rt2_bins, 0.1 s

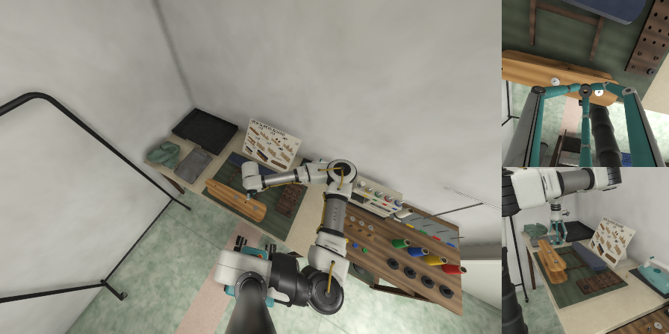R 394 97 1021, 0 0 -100, -53 -85 0, 21, tips 0 -17 199, 14 9 200, -15 9 199. Base. Camera 42 10 1991, 48 12 -87, 23 -97 0

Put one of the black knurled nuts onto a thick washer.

0 127 145 126 128 128 144 246 128 128 128 128 128 128 128 128 128 128 128 128
